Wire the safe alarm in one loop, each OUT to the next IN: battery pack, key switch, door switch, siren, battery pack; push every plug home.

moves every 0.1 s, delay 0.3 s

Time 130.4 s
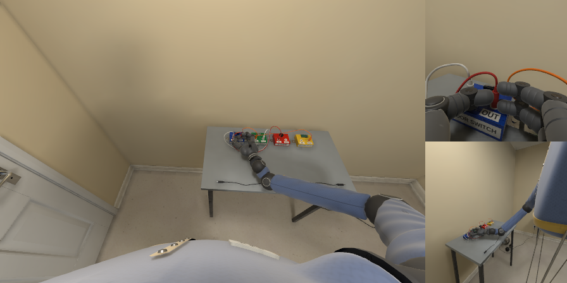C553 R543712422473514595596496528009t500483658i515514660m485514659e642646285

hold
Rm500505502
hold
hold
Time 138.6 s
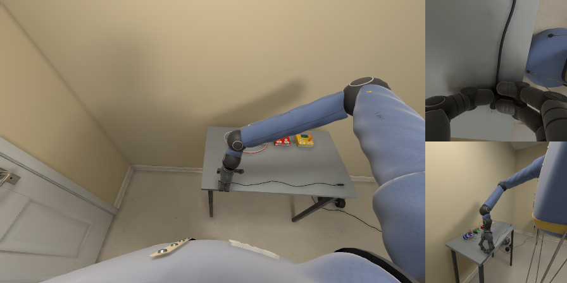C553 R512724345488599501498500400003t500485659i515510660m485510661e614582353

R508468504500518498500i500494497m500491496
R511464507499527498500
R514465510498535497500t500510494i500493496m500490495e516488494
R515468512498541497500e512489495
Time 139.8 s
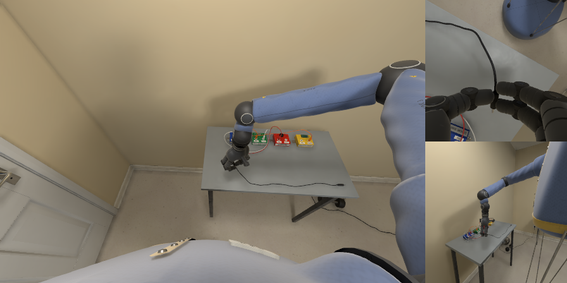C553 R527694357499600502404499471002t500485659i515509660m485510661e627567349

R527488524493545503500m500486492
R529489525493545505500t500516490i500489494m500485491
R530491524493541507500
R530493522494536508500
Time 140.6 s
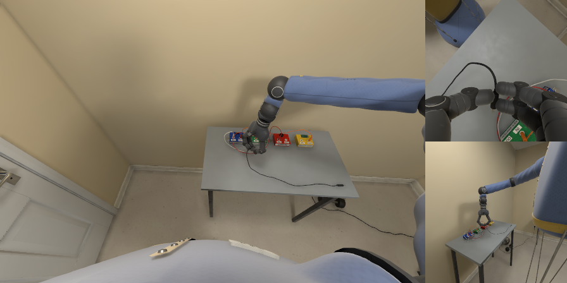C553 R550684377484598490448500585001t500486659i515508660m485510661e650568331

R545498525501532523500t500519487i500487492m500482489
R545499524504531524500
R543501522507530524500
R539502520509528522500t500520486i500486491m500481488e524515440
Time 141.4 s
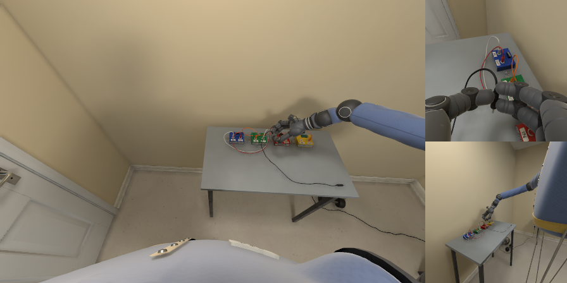C553 R586683402434567532545501589001t500486659i515508660m485510662e683581278

R530511514515527512500t500522484i500484490m500479487
R529513514515527511500
R527517513516527510500t500523483i500483489
R523522511515525507500e483546498
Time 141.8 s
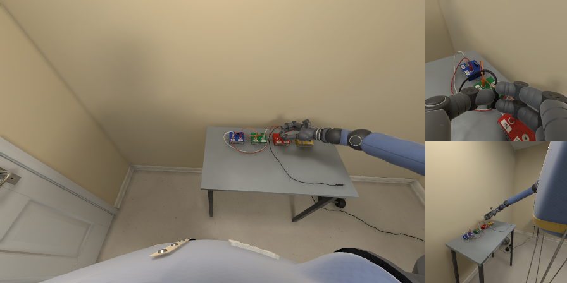C553 R601685410440545566574501567001t500486660i515508660m485510662e686589264

R519527508513521505500t500524483m500478486e479547504
R512527505510516503500
R504524502506510501500t500525481i500482488m500477485
R499517500503505500500
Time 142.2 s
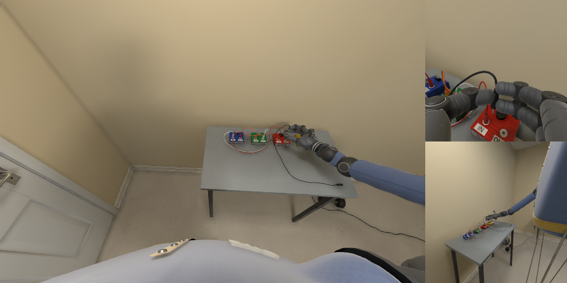C553 R613691416460525588591501541001t500486660i515508660m485510662e682601262

R497508499t500524482
Rt500523483i500483489m500478486
Rt500520486i500486491m500481488
Rm500481489
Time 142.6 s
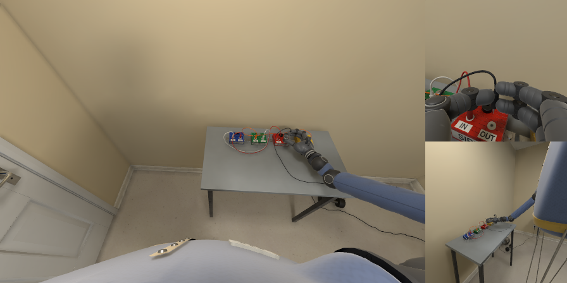C553 R617701418473516595596500527001t500486660i515508660m485511662e676614263

hold
R498499499
R498503498501500498500
R498507498502500496500
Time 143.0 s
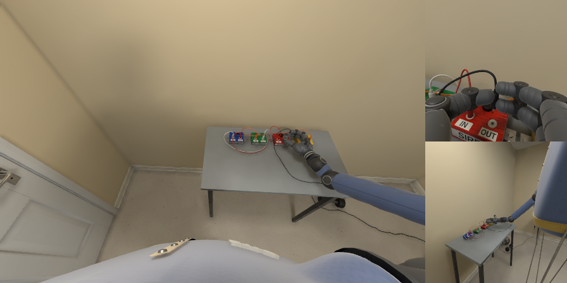C553 R617702418474516595596500526001t500486660i515508660m485511662e675615263

R498509498503500496500
R498508498503499497500
R499507498
R499505499
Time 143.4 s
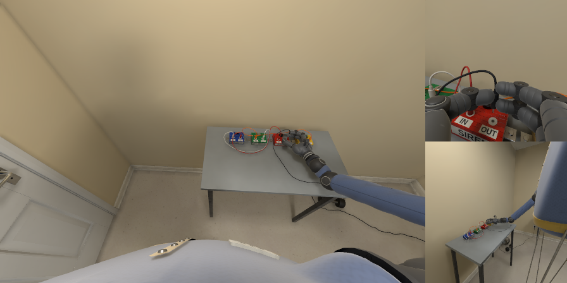C553 R617704418474515595596497526001t500486660i515508660m485510662e674617263

R499504499
R499503499
R499502499
R499502499
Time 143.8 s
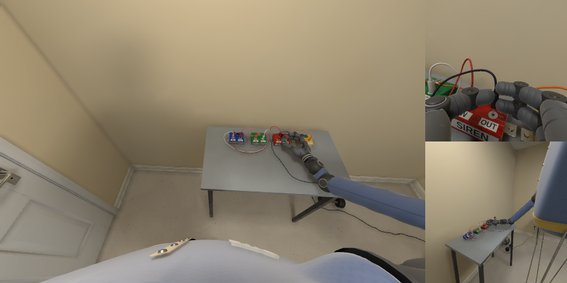C553 R617707418474513596596494527001t500486660i515508660m485510662e672620264

R499502499t500522484i500484490m500479487
Rt500524482i500482488m500477485
Rt500526480i500480487m500476484
hold
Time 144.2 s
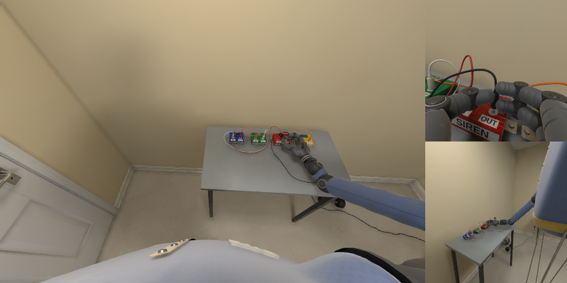C553 R617709418474513596596494527001t500486660i515508660m485511662e672621264

hold
R499504499m500475484
R499509499
R499511499
R499511498
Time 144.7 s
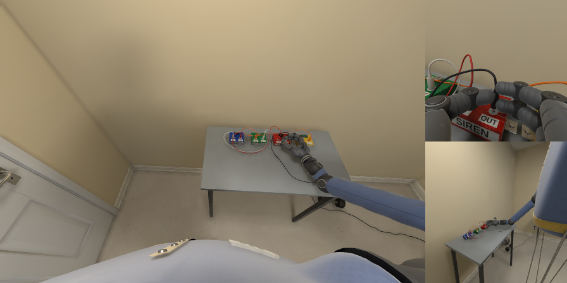C553 R617709418474513596596494527001t500486660i515508660m485511662e672621264

R499511498
R499510498
R499511498
R499512498
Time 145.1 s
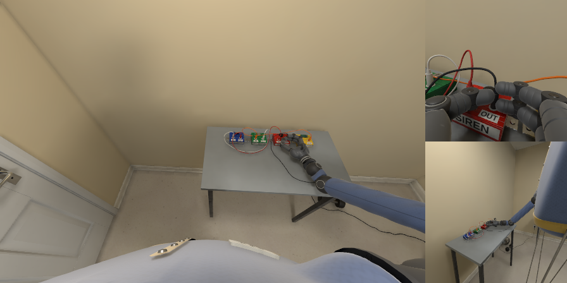C553 R617712419474513596596494527000t500486660i515508660m485510662e670623265

R499513498
hold
hold
R499500499
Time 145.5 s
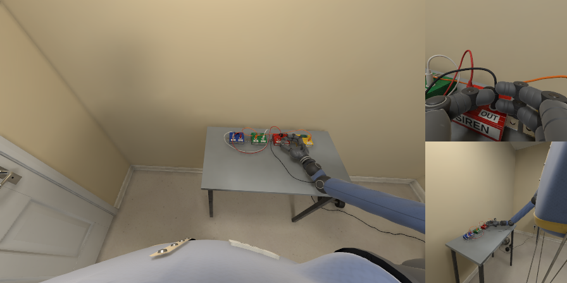C553 R618712419474512596596494527000t500486660i515508660m485510662e670624266

Rm500476484
Rt500519486i500488491m500484488
Rt500504495i500502497m500499495
Rt500493500i500512500m500510498
Rt500491500i500513501m500511499
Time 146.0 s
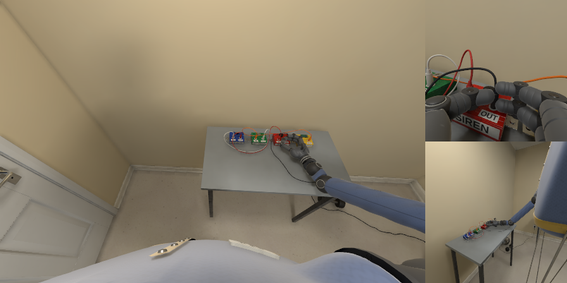C553 R617711418474513596596494527000t500486660i515508660m485510662e671623264

R499499498t500490501i500511502m500511500
Rt500496500i500504501m500508501
Rm500505500
hold
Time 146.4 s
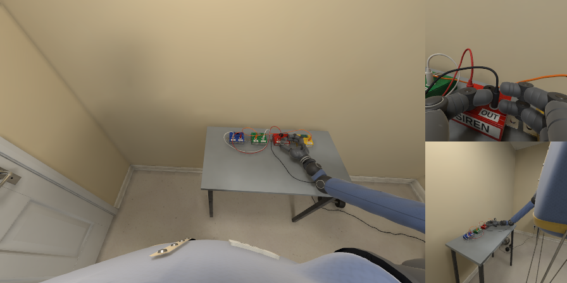C553 R617712418474513596596494527017t500479659i515519660m485518659e670623264

Rt500501500
Rm500498501
Rm500497501
Rm500497500
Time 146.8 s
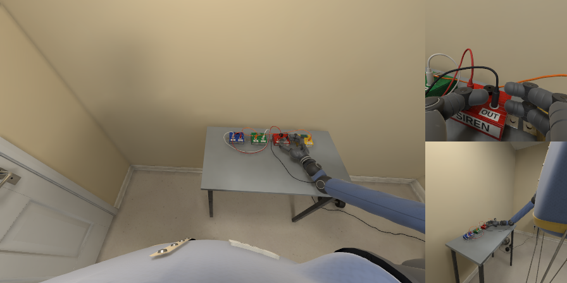C553 R617712418474513596596494527023t500477659i515521660m485524660e670623264

Rm500497500
R500497495
R502495489
R504490481498498499500
R506484476495496498500
R509475473491491497500e528457477
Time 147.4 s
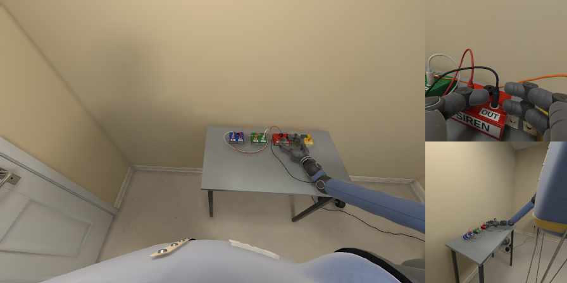C553 R617712416474513596596494527021t500478659i515521660m485521660e671622262

R511467471487486495500m500501500e532445470
R512462472483481492500e531436475
R513461474481478491500e526433486
R515464476482476490500e519440496
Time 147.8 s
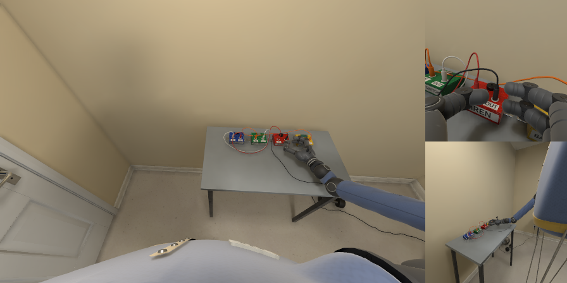C553 R620705406466524591593494536021t500478659i515521660m485520660e682605253

R517470477484474489500
R518474478485474489500
R521478477487474488500
R522481475489474488500
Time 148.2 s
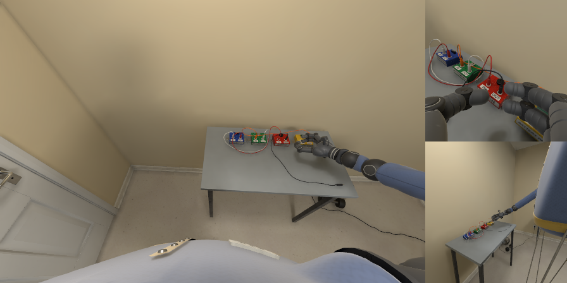C553 R625692397449547572580494560021t500478659i515521660m485521660e690585249

R526484472489473486500
R530488468489472483500
R533492463490474480500
R536496459491476477500
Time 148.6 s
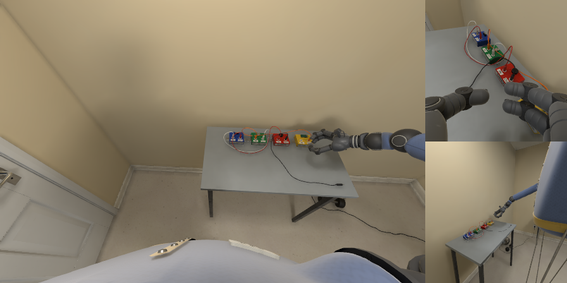C553 R635683384438569538548495588021t500478659i515521660m485521660e692572252

R538503456492481473500
R537508455494486470500
R535516457496490470500
R533525460497494471500
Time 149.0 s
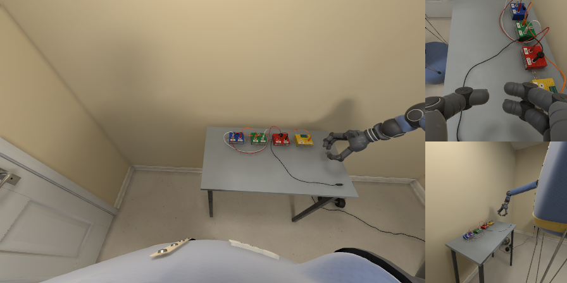C553 R650682367454588509514497599021t500478659i515521660m485521660e692567256

R528535465498497474500
R522541473499498479500
R514542482499499485500e497511510
R507539489499500490500
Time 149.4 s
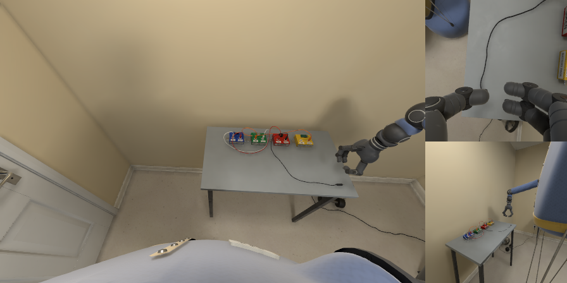C553 R666692350492600501501499600021t500478659i515521660m485521660e693566251

R503531494500500494500
R501523496
R500513498
hold
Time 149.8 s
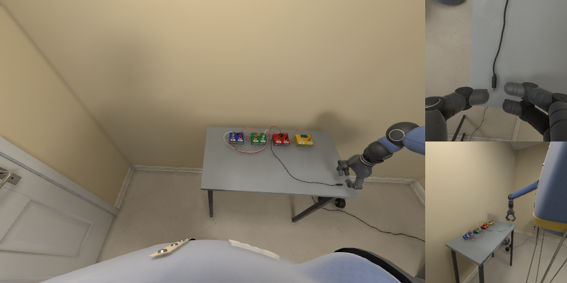C553 R672707344510599500500500600021t500478659i515521660m485521660e692569254

hold
hold
hold
hold
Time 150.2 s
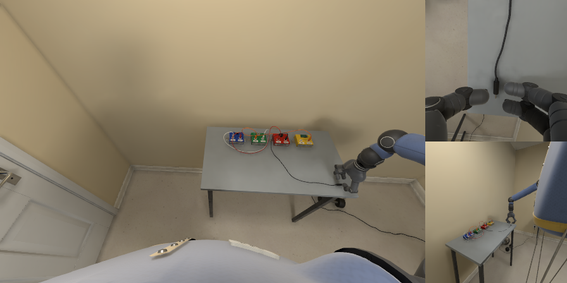C553 R673715343512599500500500600021t500478659i515521660m485521660e691572255

R499498500
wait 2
R499499499
R499504499
R499509499
R498513498500499500500
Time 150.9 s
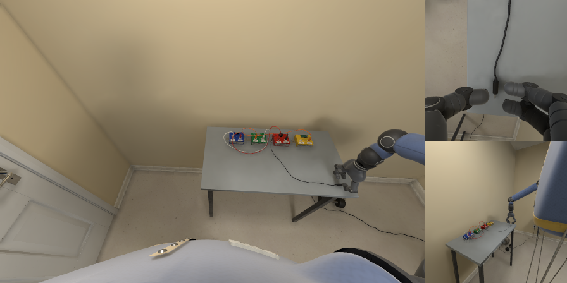C553 R673715343512599500500500600021t500478659i515521660m485521660e691572255

R498515498
R498513499
R499510499
R499507499
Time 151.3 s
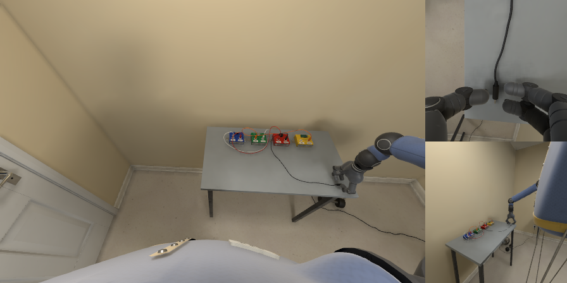C553 R672720343512599500499500600021t500478659i515521660m485521660e691575257

R499505499
hold
hold
hold
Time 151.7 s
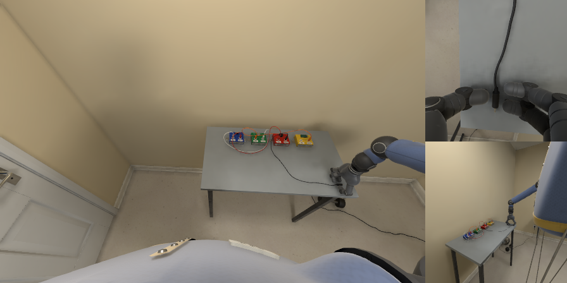C553 R673724343512599500499500600021t500478659i515521660m485521660e690576258

hold
Rt500504500i500496501m500495500
Rt500505500i500495500
Ri500495500m500495500
Rt500504500i500495500m500495500
R499499499t500503500i500495501m500495500
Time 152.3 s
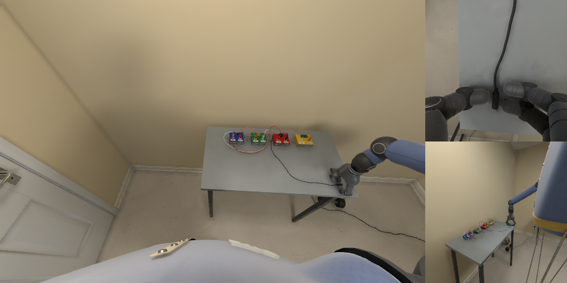C553 R673725343512599500499500600017t500480659i515519660m485519660e690577258

Rt500503500i500495501m500495500
Rt500504499i500495500m500494499
Rt500499499i500495500m500500499
Rt500501499i500499500m500499499
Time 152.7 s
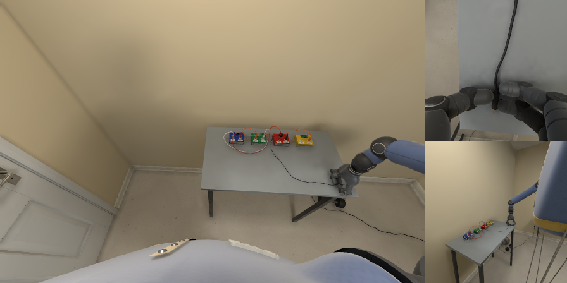C553 R673725343512599500499500600006t500484659i515513660m485513661e690577258

Rt500503498i500498499m500497498
Rt500504498
hold
hold
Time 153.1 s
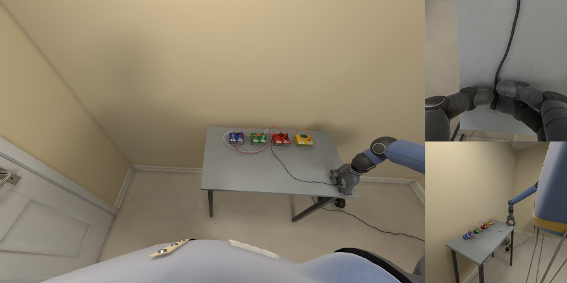C553 R673725343512599500499500600004t500484659i515510660m485512660e690577258

Rt500504498i500498499m500496499
Rt500505498i500497499
R498495499i500497498m500495498
R497490500t500506497i500496498
R497482502500499501500m500494497
R496474505500499502500t500507496i500495498
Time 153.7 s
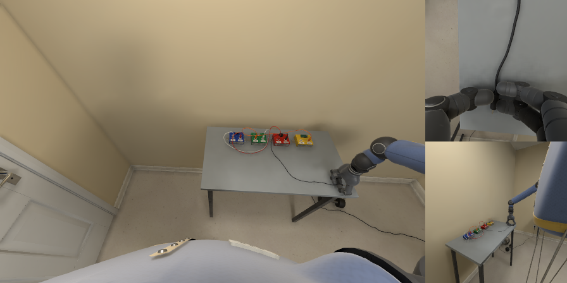C553 R673725343512599500499500600003t500485658i515510660m485511660e690577258

R495466512500499505500m500493497
R493461520500499509500t500508496
R493458530499500515500i500495497m500492496
R492457540499502520500t500509495i500494497
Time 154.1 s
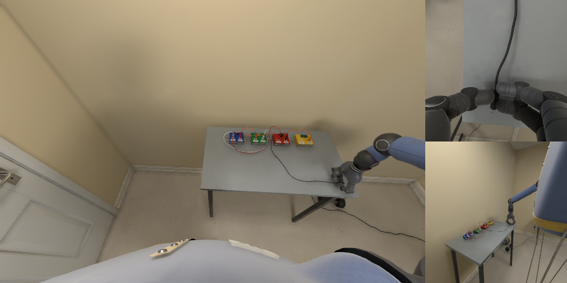C553 R671718344511599500498500600002t500486659i515509659m485511660e691574256

R490460547500505524500t500510494m500491495
R488464550501509528500i500493497
R486470549503515530500t500511494m500490495e493509524
R486476545505519530500i500493496
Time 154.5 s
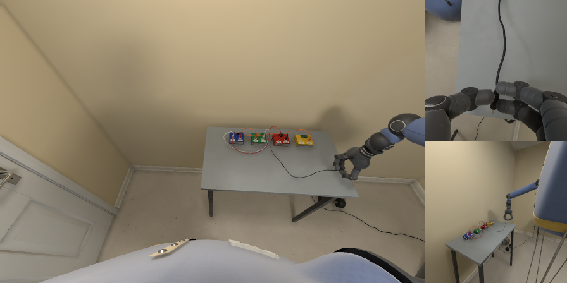C553 R668701356490600500498500600002t500486659i515509659m485511661e691571259

R487483538507522527500
R487489531507523523500t500512493i500492496m500489494
R488493525508523519500e504508479
R489496519508521514500t500513492i500491495m500488493e504506472
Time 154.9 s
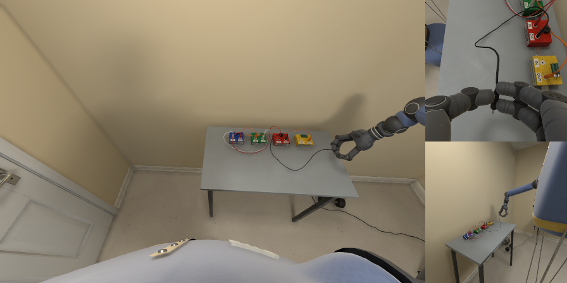C553 R661688377451587509518500598001t500486659i515509660m485511661e688574266

R490497516508520512500e504508473
R490499515509520511500t500514491i500490494m500487493
R490500514509521509500
R490501513509521508500
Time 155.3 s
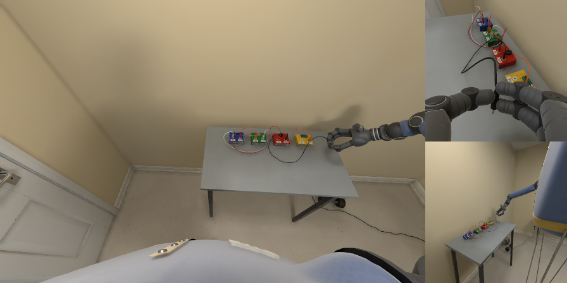C553 R656685390436569534548500588001t500486659i515509660m485511661e690577259

R490501513509522508500t500515490i500489494m500486492
R488503514511525508500
R485504516512528507500t500516489i500488493m500485491
R484506518514531506500
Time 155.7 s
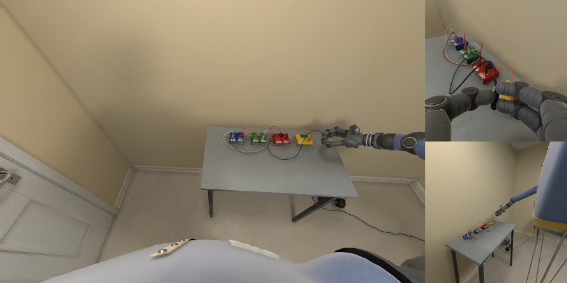C553 R652685398441555559571500571001t500486659i515508660m485511661e691580249

R484509519515534505500
R484513517514533504500t500518488i500487492m500484491e479558506
R486515515513531503500e473565511
R487518513511528501500
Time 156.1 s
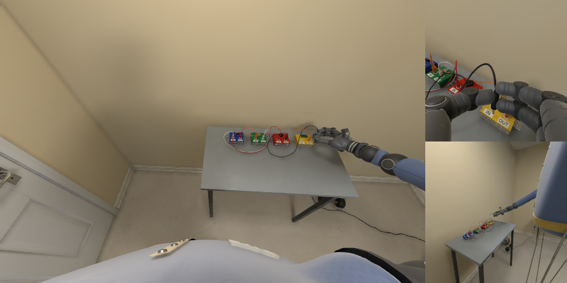C553 R648686407464539585592499540001t500486659i515508660m485511661e689588244

R488523510509524500500t500519487i500486492m500483490
R491523506506518500500
R495522502504511499500t500520486i500485491m500482489
R498513500502506499500m500481489
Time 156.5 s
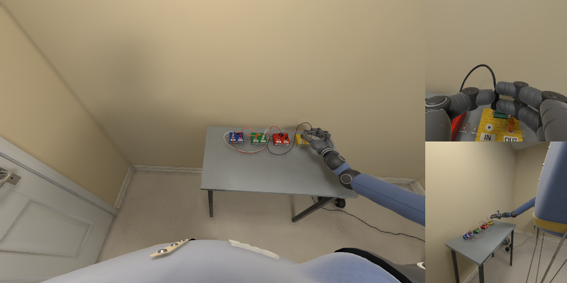C553 R643693415506520598600499494001t500487659i515508660m485511661e676620249

R498505498
R499500498m500482489
hold
hold
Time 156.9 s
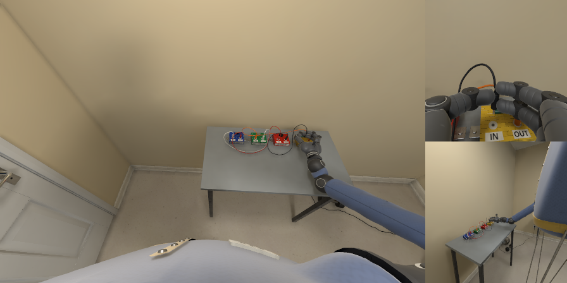C553 R642701417519516597598499481001t500487659i515508660m485511661e669630250

R499501499501500499500
R499506499501500497500
R499509499501500497500
R498508499501500497500
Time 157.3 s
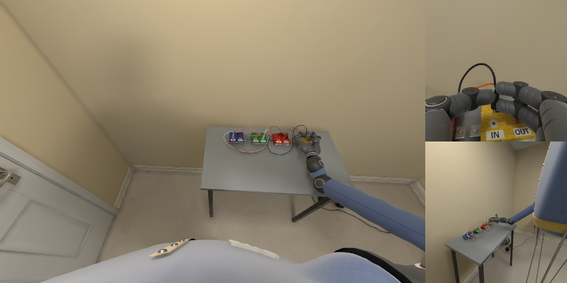C553 R642701417520516597598499480001t500487659i515508660m485511661e669631250

R499507499501500498500
R499505499e497502504
R499504499
R499503500
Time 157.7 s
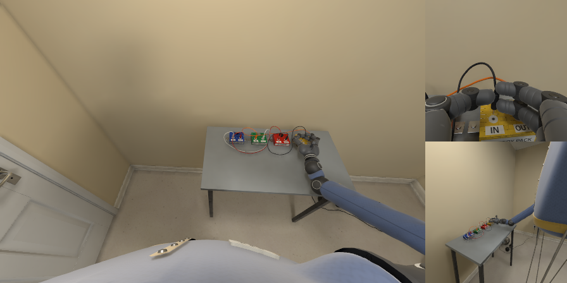C553 R642705417520513597598495480001t500487659i515508660m485511661e665635251

R498503499
R499502499
hold
Rt500521485i500484490m500480488
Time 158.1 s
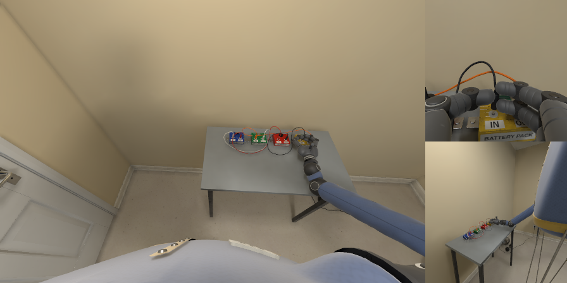C553 R642708417520513597598495480001t500487659i515508660m485511661e665635252

R499500498t500523482i500482488m500478486
Rt500526481i500480487m500476485
Rt500526480
R499503498
R499508498
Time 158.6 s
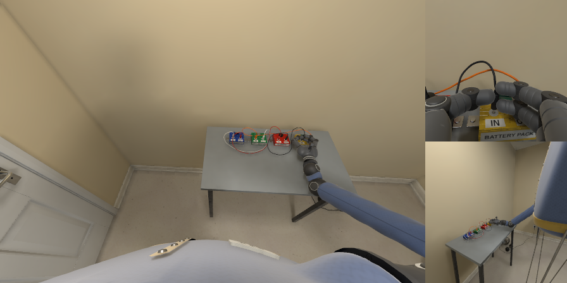C553 R642709417520513597598495480000t500487660i515508660m485511661e664636252

R499511498
R499511498
R498512497
R498512497
R499510498
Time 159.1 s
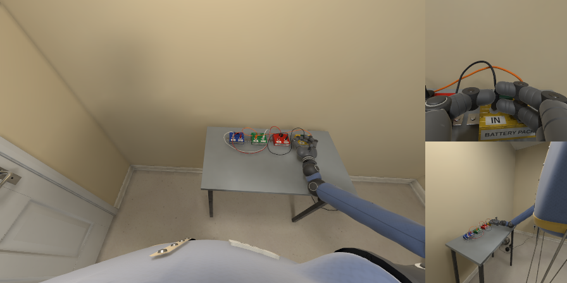C553 R642710417520512597598496480000t500487660i515508660m485511662e663638253

R499511498
R499512498
hold
hold
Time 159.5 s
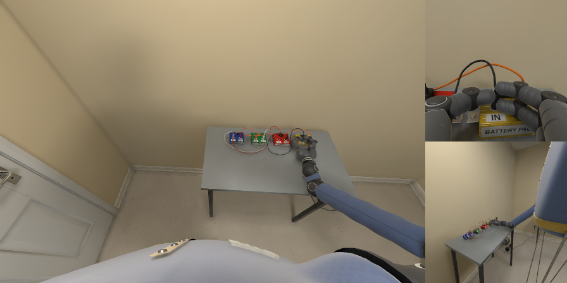C553 R643712418520512597598496480000t500487660i515508660m485511662e663639254

R499500499499500500500
R499501498
Rt500518486i500487491m500484489
R498501498499499499500t500503495i500501497m500498495
